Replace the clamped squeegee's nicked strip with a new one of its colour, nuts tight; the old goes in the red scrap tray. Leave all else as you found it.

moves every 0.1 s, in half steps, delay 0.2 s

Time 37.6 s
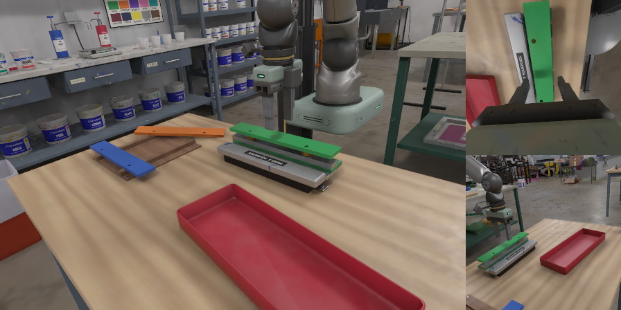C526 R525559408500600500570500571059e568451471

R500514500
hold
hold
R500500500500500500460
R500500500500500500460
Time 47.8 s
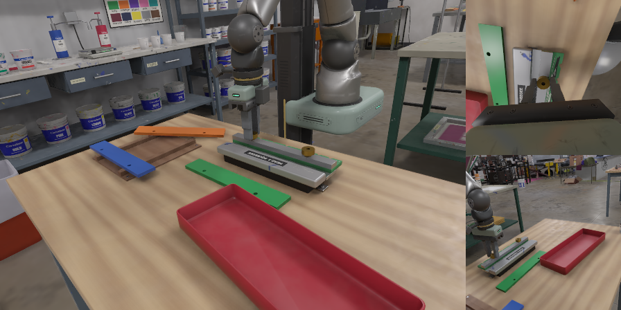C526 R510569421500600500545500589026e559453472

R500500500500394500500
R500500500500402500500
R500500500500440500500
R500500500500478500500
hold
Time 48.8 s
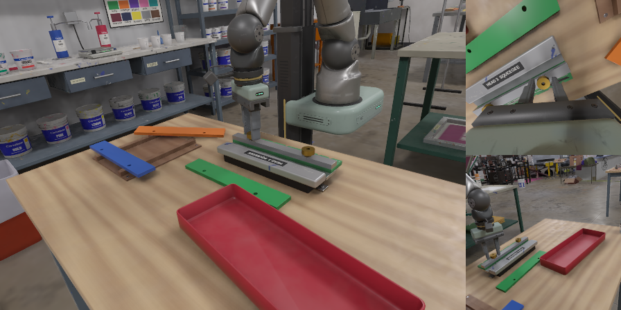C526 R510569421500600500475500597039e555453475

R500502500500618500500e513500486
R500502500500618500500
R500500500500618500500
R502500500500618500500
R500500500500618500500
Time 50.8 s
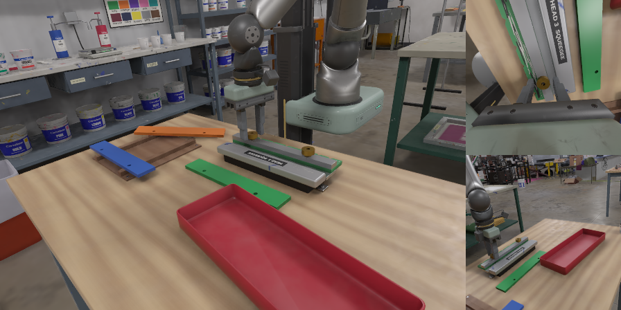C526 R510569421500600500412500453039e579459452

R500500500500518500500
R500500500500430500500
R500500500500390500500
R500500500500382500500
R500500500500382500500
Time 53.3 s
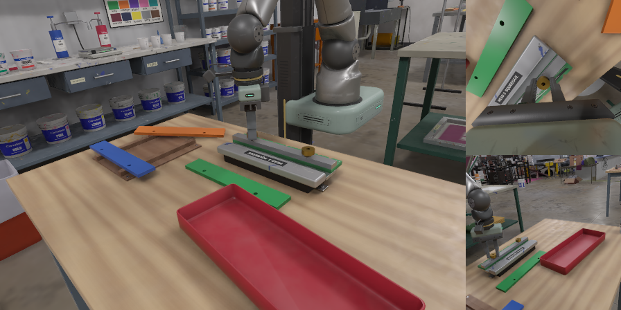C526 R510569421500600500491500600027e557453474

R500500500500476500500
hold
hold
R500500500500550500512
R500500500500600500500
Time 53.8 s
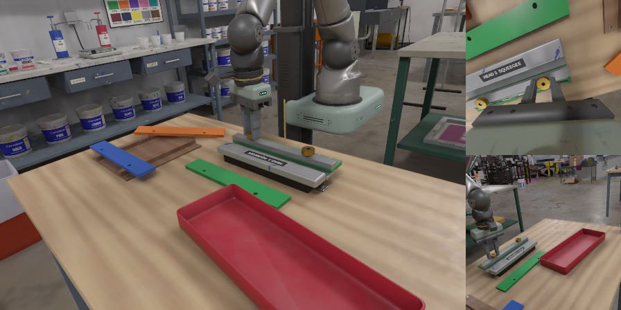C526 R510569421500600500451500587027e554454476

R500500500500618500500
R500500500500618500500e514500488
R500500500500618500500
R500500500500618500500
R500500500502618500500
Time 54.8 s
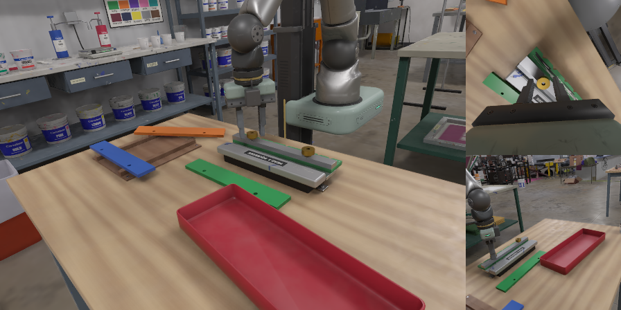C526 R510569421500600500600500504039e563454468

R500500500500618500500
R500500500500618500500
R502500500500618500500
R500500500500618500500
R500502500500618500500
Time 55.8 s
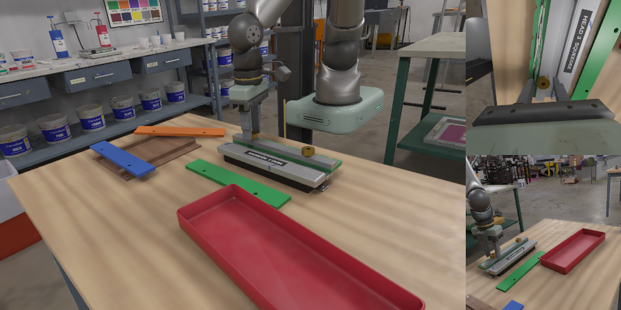C526 R510569421500600500441500419039e575458455

R500502500500618500500
R500500500500600500462
R500500500500518500500
R500500500500430500500
R500500500500388500500
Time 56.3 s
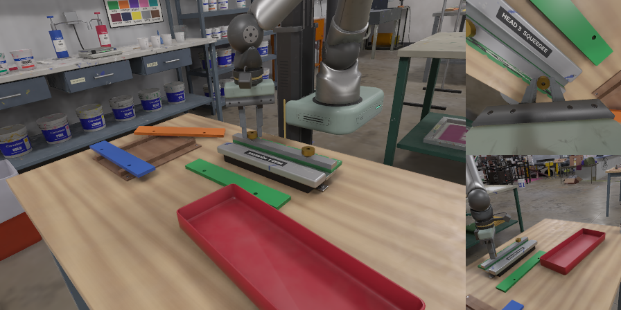C526 R510569421500600500400500503025e583463447

R500500500500382500500
R500500500500382500500
R500500500500382500500
R500500500500382500500
R500500500500382500500
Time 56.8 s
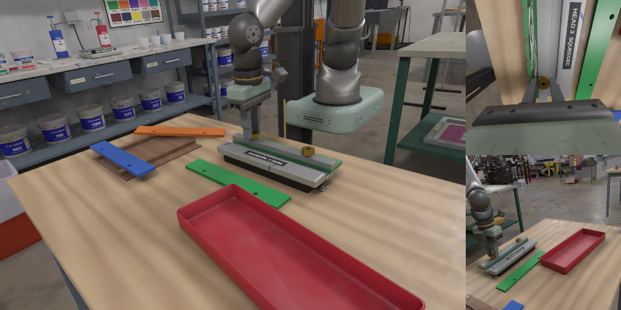C526 R510569421500600500446500416025e576458454

R500500500500382500500
R500500500500384500500
R500500500500384500500
R500500500500382500500
R500500500500382500500
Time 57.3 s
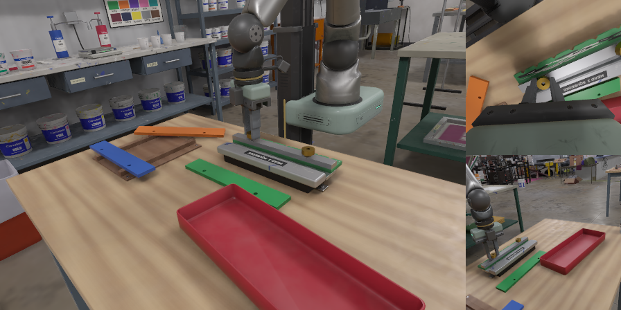C526 R510569421500600500552500415025e570455462

R500500500500382500500
R500500500500382500500
R500500500500382500500
R500500500500382500500
R500500500500384500500
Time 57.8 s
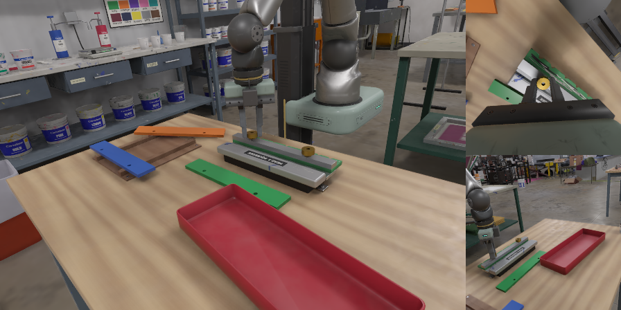C526 R510569421500600500599500510025e564454467

R500500500500384500500
R500500500500382500500
R500500500500382500500
R500500500500382500500
R500500500500382500500
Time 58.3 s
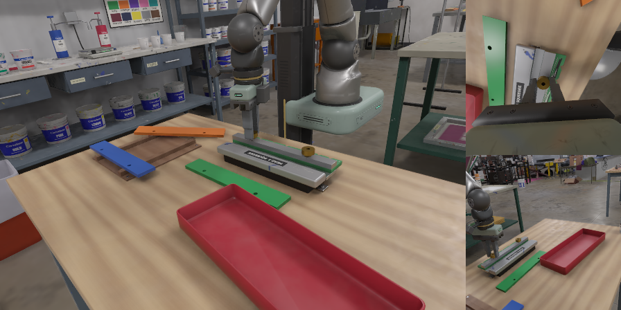C526 R510569421500600500534500594025e559453472

R500500500500392500500
R500500500500432500500e485502516
hold
hold
hold
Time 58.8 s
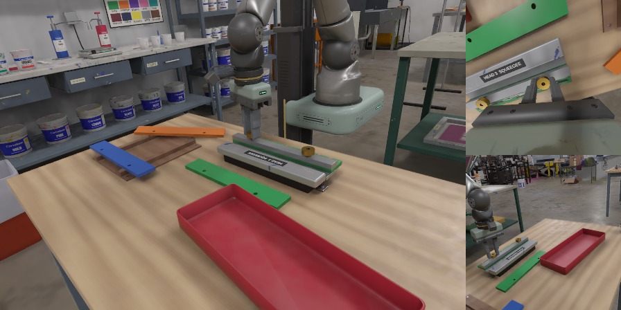C526 R510569421500600500451500587025e554454476

R500500500500550500513
R500500500500600500500
R500500500500616500500
R500500500500616500500
R500500500500618500500
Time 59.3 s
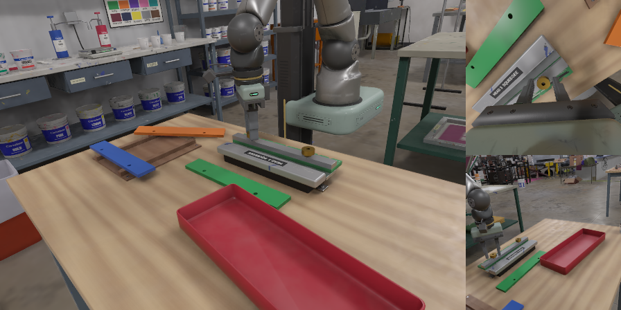C526 R510569421500600500497500600038e556454475

R500500500500618500500
R500500500500618500500
R500500500502618500500
R500500500502618500500
R500500500500618500500
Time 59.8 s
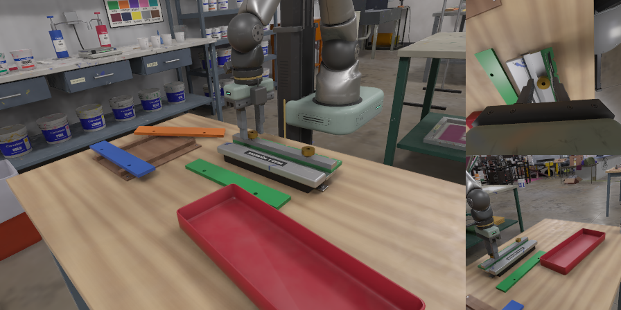C526 R510569421500600500589500546038e561453470

R500500500500618500500
R500502500500618500500
R500502500500618500500
R502500500500618500500
R500500500500616500500
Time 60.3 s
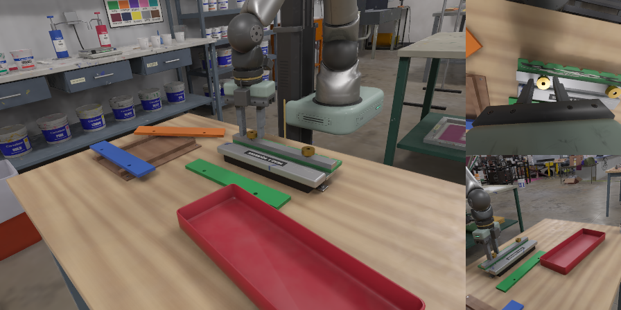C526 R510569421500600500580500440038e567454465

R500500500500616500500
R500500500500618500500
R500500500500618500500
R500500500500618500500
R500500500500618500500
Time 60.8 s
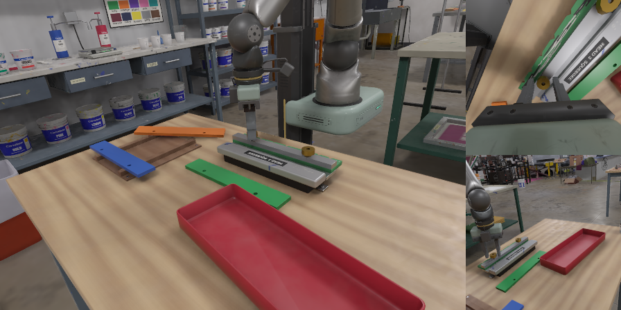C526 R510569421500600500481500402038e573456459

R500500500500616500500
R500502500500616500500e523514472
R500500500500618500500
R500500500500602500462
R500502500500518500500
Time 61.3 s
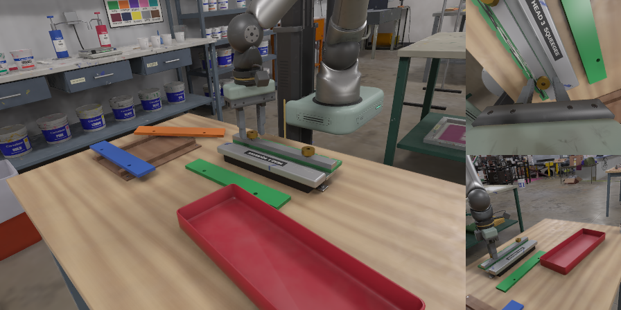C526 R510569421500600500403500474038e580460451

R500500500500428500500
R500500500500388500500
R500500500500382500500
R500500500500382500500
R500500500500382500500
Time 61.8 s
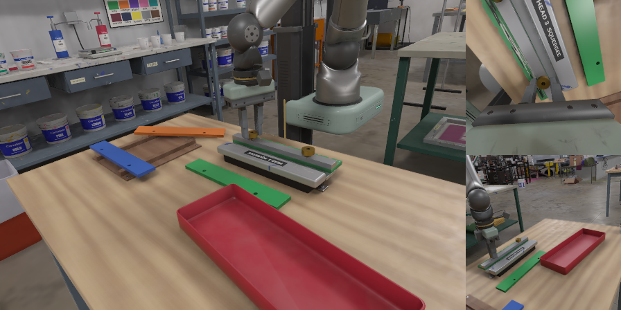C526 R510569421500600500415500448027e579460451

R500500500500382500500
R500500500500382500500
R500500500500382500500
R500500500500382500500
R500500500500382500500
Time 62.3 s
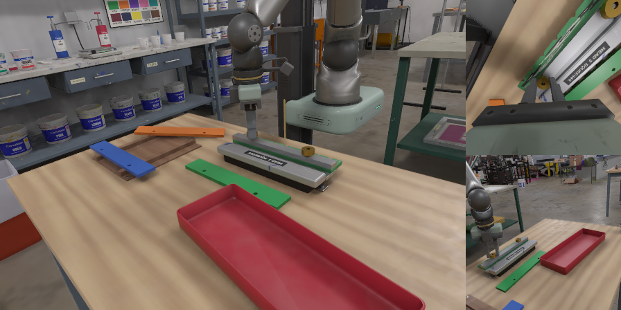C526 R510569421500600500510500401027e572456459

R500500500500382500500
R500500500500384500500
R500500500500384500500
R500500500500382500500
R500500500500382500500
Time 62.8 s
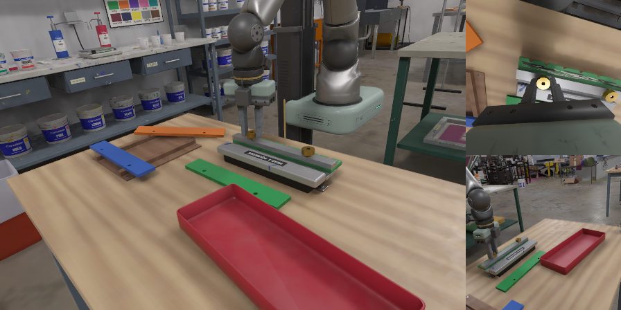C526 R510569421500600500594500466027e566454465

R500500500500382500500
R500500500500382500500
R500500500500382500500
R500500500500384500500
R500498500500384500500
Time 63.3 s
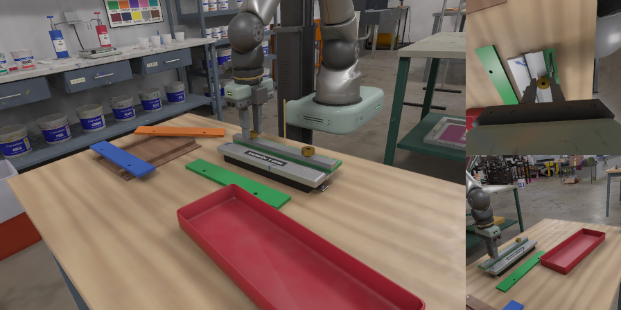C526 R510569421500600500572500570027e561453471

R500496500500382500500
R500496500500382500500
R500496500500390500500
R500498500500432500500
R500498500500476500500
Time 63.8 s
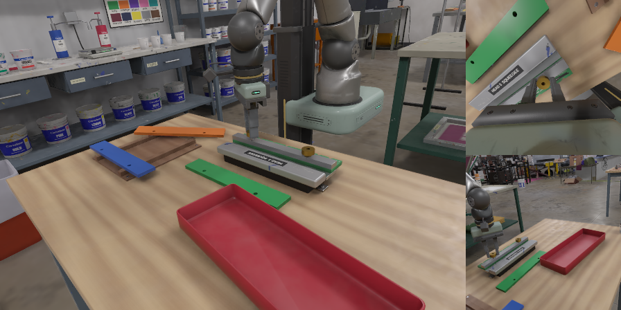C526 R510568421500600500469500595027e556453475

hold
hold
R500488500
R496478497500506500500
R483476483500530500500
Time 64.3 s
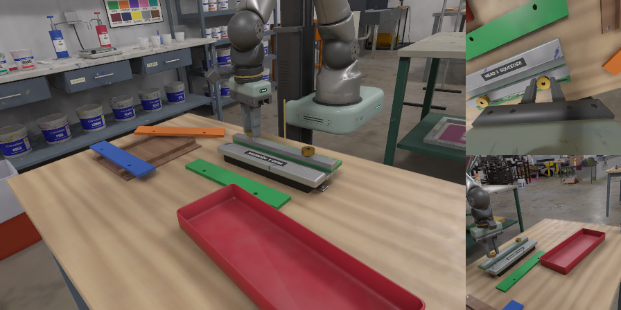C526 R510567421500600500451500587027e555453477

R467484466500558500500
R461502458500586498500
R462520461500602500500
R476536477500592502500
R493540493500572502500
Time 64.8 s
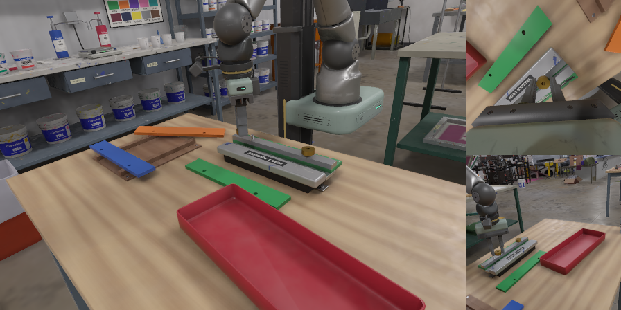C526 R503564414501600500500500600027e554455472

R500528500500542500500
R500514500
hold
R500502500500500500512
R500502500
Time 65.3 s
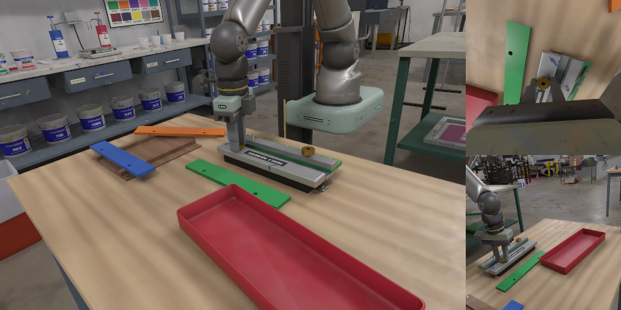C526 R501572412500600500543500590027e552460465

hold
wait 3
R500490500500526500500
R500478500500558500500
R502464498500582500500
R505460497500598500500
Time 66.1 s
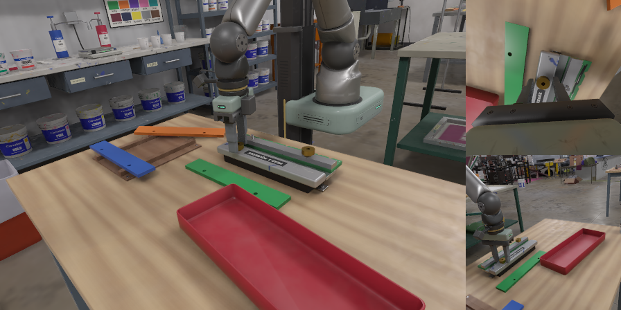C526 R501571412500600500551500586039e553459464

R518464491500606500500e533488498
R533476484500608500500e536490494
R544488479500610500500
R547496476500608500500
R547500476500608500500
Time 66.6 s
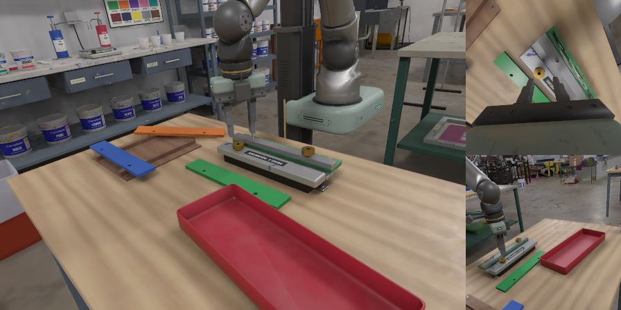C526 R505562410500600500599500513039e561456463

R547500476500608500503
R549500476500608500500
R549502476500610498500
R547502476500610498500
R547500476500608500500
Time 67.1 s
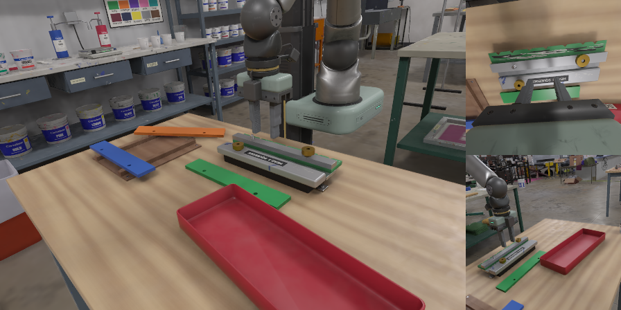C526 R518561404499600500562500422042e573456459

R549500476500606500500
R547500476500608500500
R543504477500608500500
R540510481500608500500
R526522488500608500500
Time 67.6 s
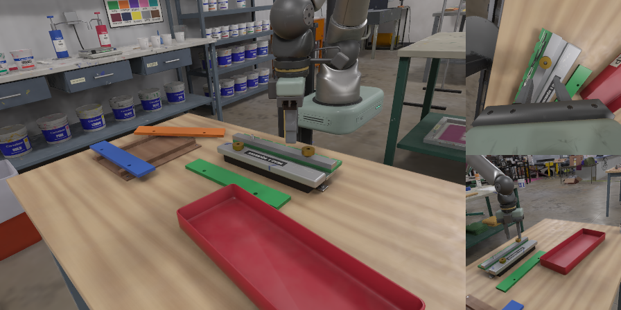C526 R532562397500600500464500407042e586458453

R513530494500606500500
R505528497500590500500
R502522498500568500500
R500514500500538500500
R500508500500512500460
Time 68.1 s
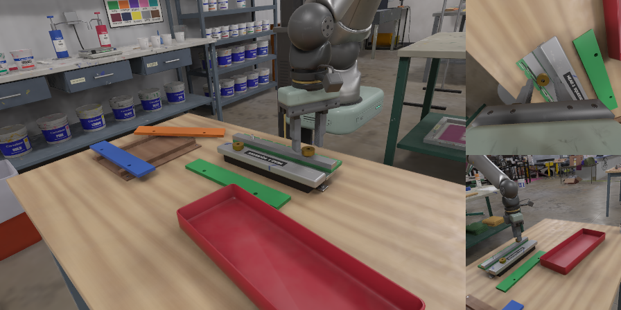C526 R538567394500600500403500477042e596463446

R500504500500502500460
R500502500500500500470
hold
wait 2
R500502500500472500500
R500502500500442500500
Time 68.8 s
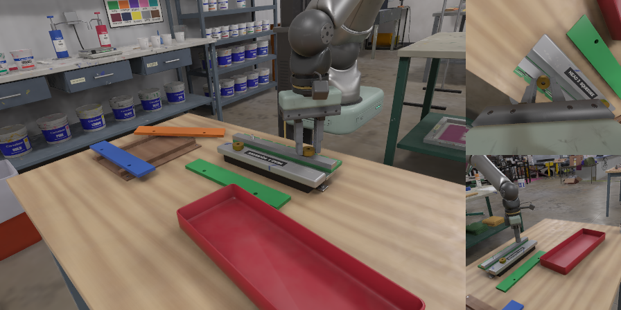C526 R538569394500600500400500494027e597465444

R500502500500418500500
R500502500500402500500
R500502500500396500500
R500502500500394500500
R500502500500394500500
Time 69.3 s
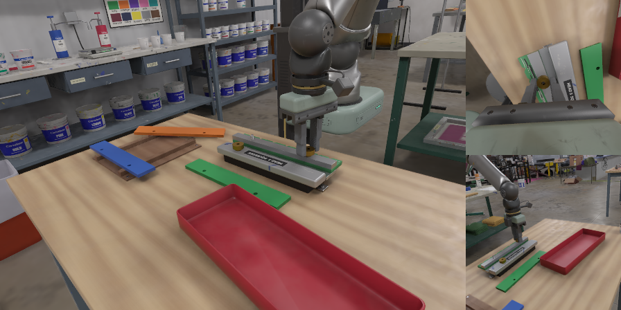C526 R538569394500600500419500441027e592462447

R502502500500394500500
R502502500500394500500
R502502500500394500500
R502502500500394498500
R502502500500394498500
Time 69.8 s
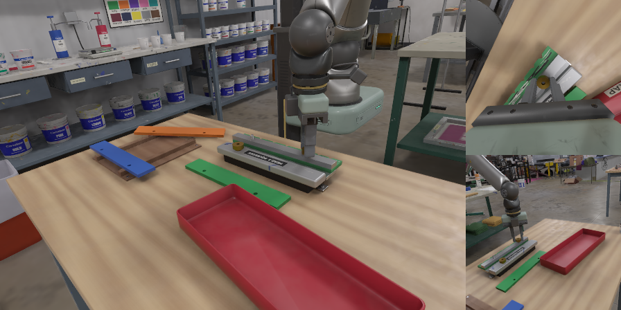C526 R538569394499600500507500400027e585459452

R502502500500394498500
R502502502500394498500
R502502502500394498500
R502502502500394498500
R502502502500396498500
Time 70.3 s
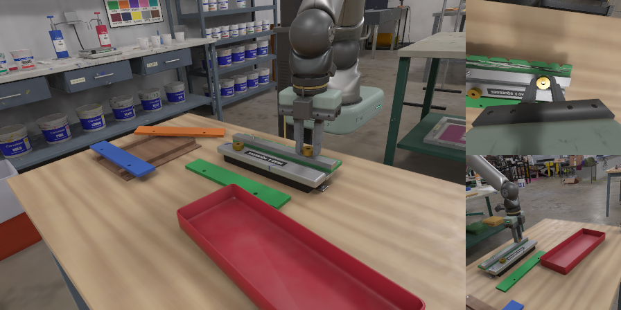C526 R538569393499600500588500453027e577457455

R502502502500396500500
R502502502502394500500
R502502502502394500500
R500502502500394500500
R500502502500394500500
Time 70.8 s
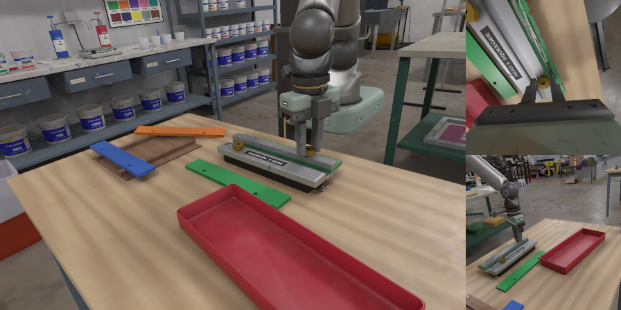C526 R538569393500600500587500550027e571457459

R500502502500394500500
R500502502500394500500
R500502502500394500500
R500502502500394500500
R500502502500396500500
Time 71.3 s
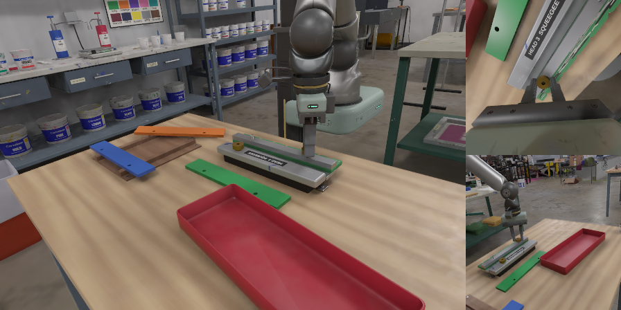C526 R538569394500600500504500600027e564456462

R500502502500402500500e470506511
R500502500500438500500
hold
R500502500
hold
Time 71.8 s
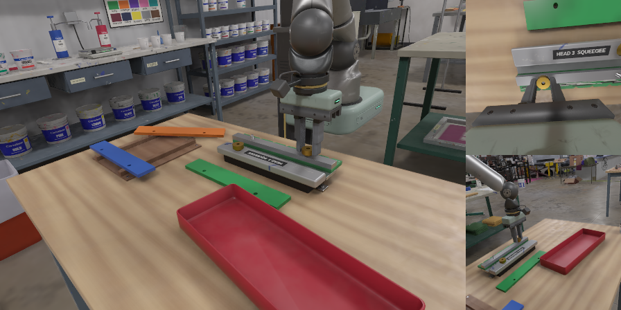C526 R538569394500600500427500568027e558457465

R500502500500508500512
R500502500500550500500
R500502500500596500500
R500500500500616500500
R498500500500618500500
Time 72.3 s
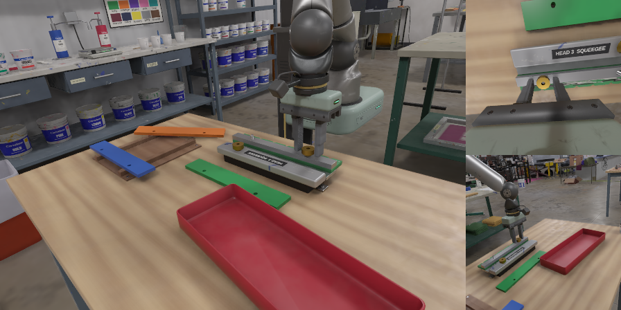C526 R538569394500600500437500578039e559457464

R500500500502618500500
R500500498502618500500
R500500498500616500500
R500500500500616500500
R500500500500618500500
